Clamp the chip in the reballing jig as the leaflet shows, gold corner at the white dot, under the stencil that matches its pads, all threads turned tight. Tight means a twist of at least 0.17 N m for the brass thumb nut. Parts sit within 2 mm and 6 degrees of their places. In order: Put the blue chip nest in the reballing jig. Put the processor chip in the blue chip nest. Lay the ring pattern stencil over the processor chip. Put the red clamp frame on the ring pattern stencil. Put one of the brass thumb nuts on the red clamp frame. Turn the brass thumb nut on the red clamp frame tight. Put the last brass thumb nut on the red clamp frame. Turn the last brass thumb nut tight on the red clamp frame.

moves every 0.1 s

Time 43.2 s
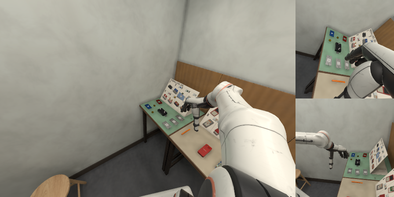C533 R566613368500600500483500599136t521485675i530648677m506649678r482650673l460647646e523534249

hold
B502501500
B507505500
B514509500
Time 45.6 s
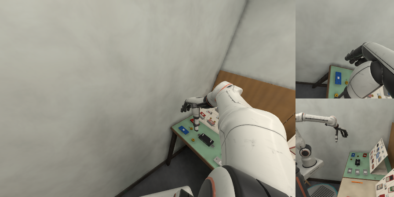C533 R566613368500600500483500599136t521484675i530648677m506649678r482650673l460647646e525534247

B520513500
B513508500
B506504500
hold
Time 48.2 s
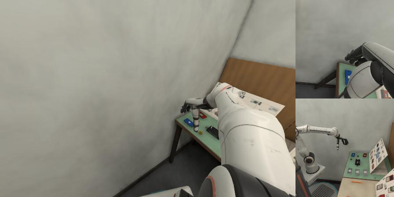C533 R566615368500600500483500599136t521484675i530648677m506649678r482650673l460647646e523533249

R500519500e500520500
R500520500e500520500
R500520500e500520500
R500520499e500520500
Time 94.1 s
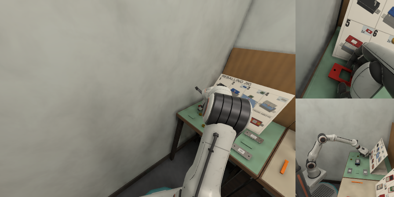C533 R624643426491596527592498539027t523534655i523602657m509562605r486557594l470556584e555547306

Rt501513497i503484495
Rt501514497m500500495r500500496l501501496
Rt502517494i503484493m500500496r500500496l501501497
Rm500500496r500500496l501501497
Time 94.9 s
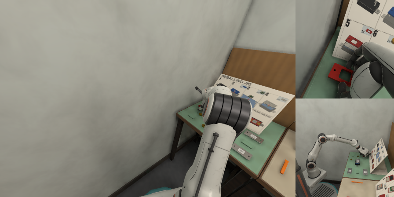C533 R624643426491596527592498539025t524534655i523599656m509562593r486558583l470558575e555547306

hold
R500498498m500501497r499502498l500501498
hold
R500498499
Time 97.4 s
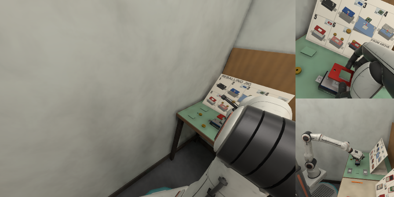C533 R632626375487596526585497552026t524534655i523599656m509564589r486561580l469560572e542533272

R498501500
R494506501
R492510503
R491511503500499501500
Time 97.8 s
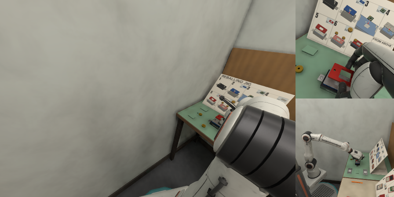C533 R630629376487596526585497552026t524534655i523599656m509564589r486561580l469560572e542533272

R493510501
R497507500
R499505500
R499504500
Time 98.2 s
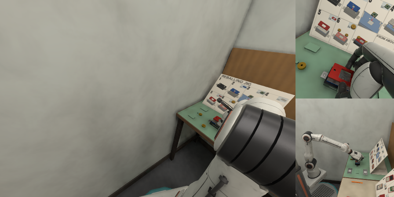C533 R628632376486596526585498553026t524534655i523599656m509564589r486561580l469560572e542533273

hold
R500500499
hold
hold
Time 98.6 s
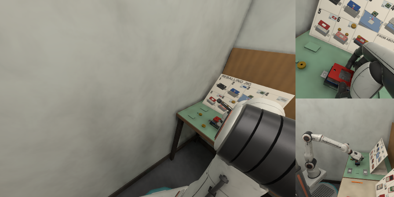C533 R628633376486596526585498553026t524534655i523599656m509564589r486561580l469560572e542534273

hold
hold
R499500500
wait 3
R500503500
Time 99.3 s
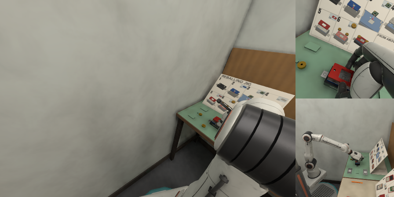C533 R628633376486596526585498553026t524534655i523599656m509564589r486561580l469560572e542534273

R500505500
R499505499
R499503499t500513496i502488496
Rt500504499i501496499
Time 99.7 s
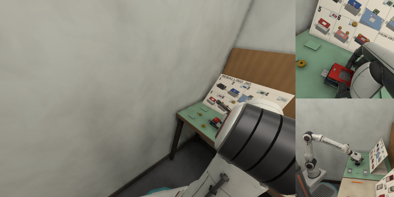C533 R628635376486596526585498553026t524535654i523600657m509564589r486561580l469560572e543534274

R500501500t500499500i500500501
Rt500498501i500501500
Rt500498501i500501499
Rt500499501i500501500
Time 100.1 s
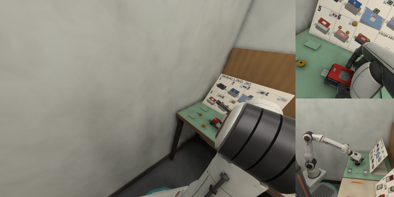C533 R628636376486596526585498553030t524532655i523602657m509564589r486561580l469560572e543534274

Rt499499501
hold
hold
Rm500500501r500500501l500500501
R499497500m500499507r500500504l500500504
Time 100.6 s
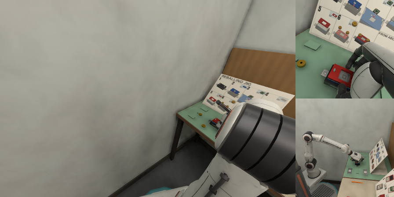C533 R628636376486596526585498553031t523531656i523602658m509564590r486561580l469560573e543534274

R499493500m500497510r500499506l501497507e500493500
R500488499m500498510r500498504l501498504e501487501
R500483499m500500508r500496506l501496505e501482501
R499480500m500501505r500498506l501498505e500480500
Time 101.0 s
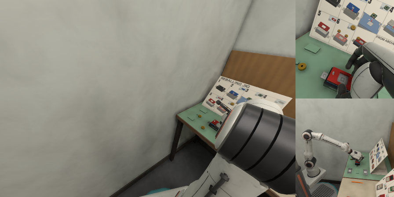C533 R628636376486596526585498553030t523531656i523602658m509562602r486557588l469556580e543535274

R499476500m500500504r500499507l501499506e499479499
R500472500m500500502r500500503l501500503e498479498
R500475499r500500503e499480499
R500479499e500480500
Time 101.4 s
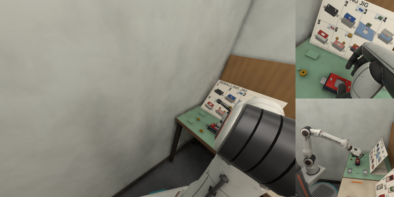C533 R628634376486596526585498553030t523531656i523602658m509562605r486557593l470555584e543535273

R499481500r500500501l500500501e500480501
R499481500e501480501
R499480500e500480500
R500480499e500480500
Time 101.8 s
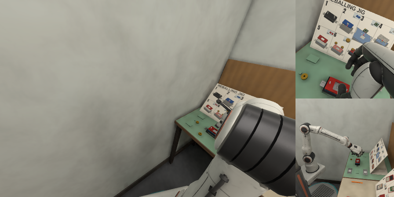C533 R628634377486596526585498553030t523531656i523602658m509562605r486557594l470555585e543535273

R500479499e500480500
R500480500e500480500
R499479500e500480500
R499480500e500480500
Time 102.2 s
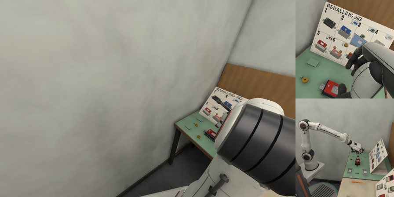C533 R628634376486596526585498553030t523531656i523602658m509562605r486557594l470555585e543535273

R499478500e500480500
R499480499e500480500
R500480499e500480500
R500480500e500480500
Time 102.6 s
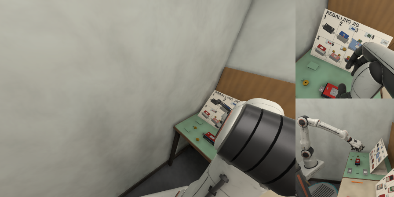C533 R628634376486596526585498553030t523531656i523602658m509562605r486557594l470555585e543535273

R500479500e500480500
R499480500e500480500
R499480499e500480500
R499479499e500480500
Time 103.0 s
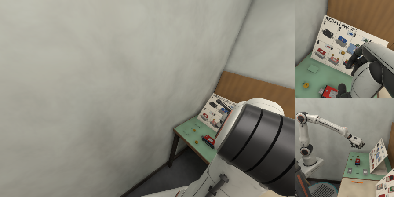C533 R628634376486596526585498553030t523531656i523602658m509562605r486557594l470555585e543535273

R500479500e500480500
R500480500e500480500
R499482500e501480501
R499485499e502480502
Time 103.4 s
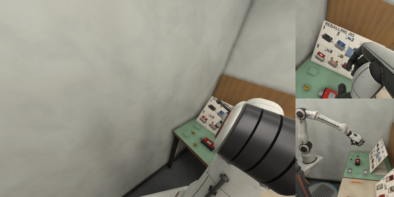C533 R628635377486596526585498553030t523531656i523602658m509562605r486557594l470555585e543535273

R499489499e502485501
Re501493501
R499498500
hold
hold
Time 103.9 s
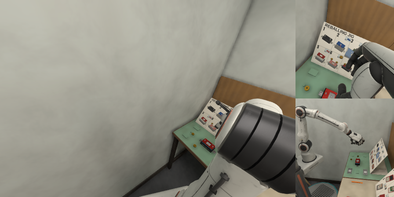C533 R628636376486596526585498553030t523531656i523602658m509562605r486557594l470555585e543534274

hold
Rt500499502i500502503m500500502
Rt501491511i500513514m499502519
Rt502475520i504530520m498521550
Rt500462517i505539514m499565566
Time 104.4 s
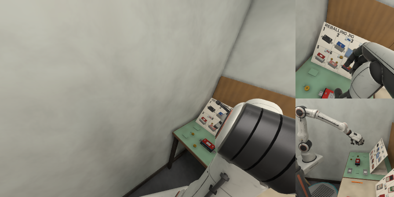C533 R628636377486596526585498553064t524514673i525626676m507571643r486557594l470555585e543534274

Rt502465507i507527505m501581549
Rt498480500i507511500m502563520
Ri506505499m501527501
Rt497497499m501509499
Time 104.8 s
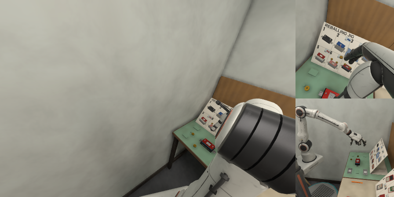C533 R628636377486596526585498553136t522486676i533647677m509646678r486557594l470555585e543534274

Ri501503499m500504500
Ri500501500
hold
R498502499499501500500t500509501i500492501m500495500
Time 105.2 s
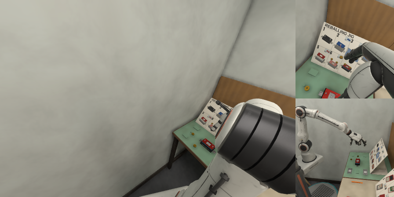C533 R628636376486596525585498553136t522485675i534649677m509649678r486557594l470555585e543534274

R494509499498504499500t500515501i500486501m500489500
R489515499498507498500t500516501i500487500m500488500
R487517499498508498500t500513500i500489500m500488500
R488516499497507498500t500514500i500488500m500488500
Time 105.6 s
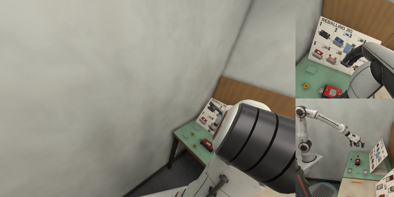C533 R624643376490597524590498544107t522504676i534631678m509634678r486557594l470555585e542534274

R489516499497507498500t499515500i500487500m500488500
R488517499497508499500t500514500i500488500m500488500
R488517500497508499500t500511500i500488500m500488500
R486520499497509498500t500510500i500488500m500488500
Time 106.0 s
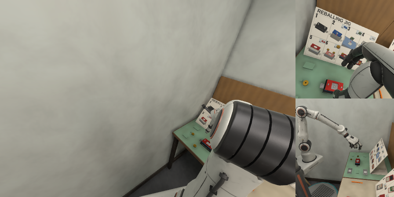C533 R619651376495598520594498533075t522521676i534615678m509619678r486557594l470555585e542534276

R484523499496510498500t500508500i500488500m500488500
R483526499495511498500t500508500i500488500m500488500
R482529500495513498500t500508500i500488500m500488500
R477537500494516499500t500508500i500494500m500488500
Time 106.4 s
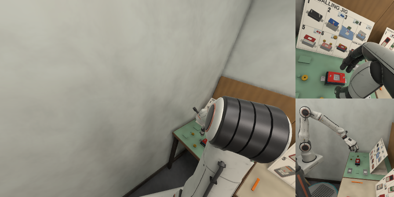C533 R613661375500599515598497518052t521529676i534601678m509605678r486557594l470555585e543535283

R471545499492519499500t500508500i500495500m500494500
R470547499492520499500t500502500i500497500m500495500
R473543499492518500500t500503500i500497500m500497500
R481531499494513500500m500498500l500500499
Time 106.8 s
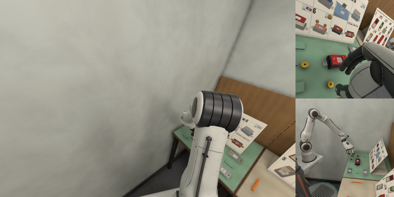C533 R600683374504600502599496487039t521536677i534596678m509596678r486557594l470555585e544543303

R488520499496509501500t500499500
R494508499t500502500i500499500m500499500
Rt501510498i499495499m500495498r500500497l501501498
R500499499t500501500i500499500m501500500r499500500l501500500
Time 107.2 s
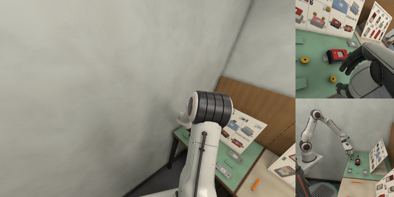C533 R598686374504600499598496482034t522539676i533594678m508595677r486557593l470555584e544546309

Rt500499500i500501500m500501500r500500501
R501501500m500502501
R503507501l500500501
R505514502
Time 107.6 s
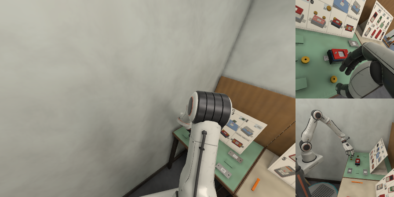C533 R599689375503600499598497482036t521538676i533595678m509595678r486557594l470555585e545547310

R505518503
R504519503
R503518502
R502516501
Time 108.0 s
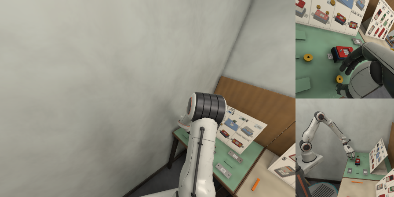C533 R600697376503600499598497482036t522538676i533595678m509595678r486557594l470555585e547552316

R500513499
R500509499
R500504499
hold
R499500499
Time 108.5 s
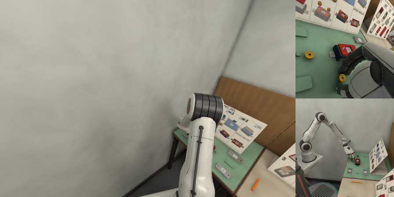C533 R601701376503600499598497482036t521538676i533595678m509595678r486557594l470555585e548554319

Rt500503500i500497500m500496500
Rt500508500i500491500m500491500
R500500499t500510500i500489500m500488500
Rt500511500i500490500m500494500
